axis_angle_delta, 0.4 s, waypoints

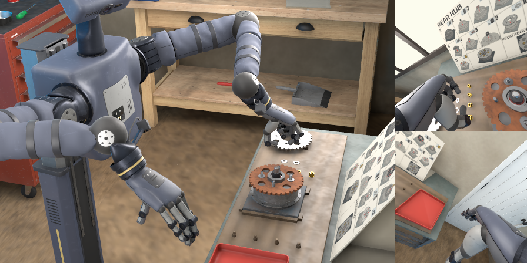R 468 -396 1106, 0 0 -100, 100 0 0, 96, tips 15 -12 123, 21 106 124, 4 106 125, -13 107 122, -28 104 102. L 529 194 984, 1 0 -100, -85 -53 -1, 17, tips 17 -24 107, 17 -70 108, 7 -44 74, -10 -41 66, -22 -40 59. Base. Camera 939 -1207 1826, -38 79 -48, 91 42 -4

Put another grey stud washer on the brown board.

right position: 0.0 0.0 0.0; rotation: 0.99 0.10 -0.04 0.1
left position: -1.6 -8.4 1.0; rotation: 0.00 0.02 1.00 33.3; thumb: 0.0 0.0 0.0; index: 0.0 0.0 0.0; middle: 0.0 0.0 0.0; ring: 0.0 0.0 0.0; little: 0.1 0.0 0.0
base: 0.0 0.0 0.1
